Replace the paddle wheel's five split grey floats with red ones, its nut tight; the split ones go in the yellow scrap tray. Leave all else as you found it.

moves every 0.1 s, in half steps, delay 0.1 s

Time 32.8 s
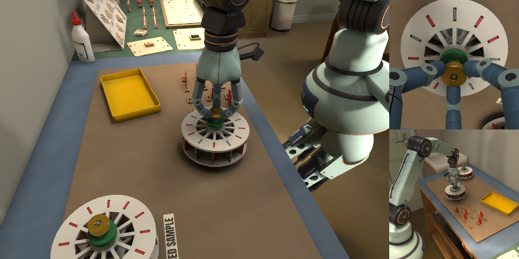C541 R512585365500600500513500401024t500480646i517510646m482509646e572485414

R500498500500380500500
R500500500500382500500i485489492m517493492
R500498500500380500500
R500498500500380500500
R500500500500380500500
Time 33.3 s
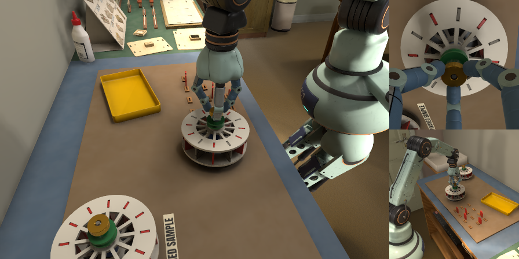C541 R512585365499600500595501469024t500480646i517510647m483510646e573485414

R500498500500380500500
R500498500500410500500
R500500500500456500500
Rt500510496i487490493m514494494
Rt500508496i489492494m511496495
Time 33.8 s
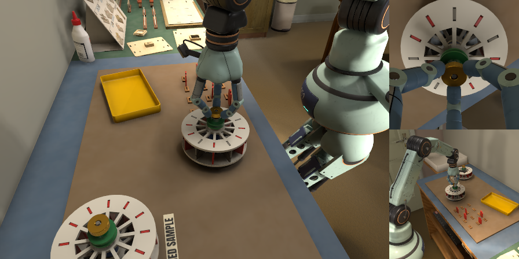C541 R512585365499600500590501543024t500480646i518510647m483510646e573484414

hold
Rt500504498i494496497m506498497
Rt500501500i499500500m500499500
Rt500498500i502501500m498501500
Rt500496500i503502500m497502500
Ri503501500
Rt500498500
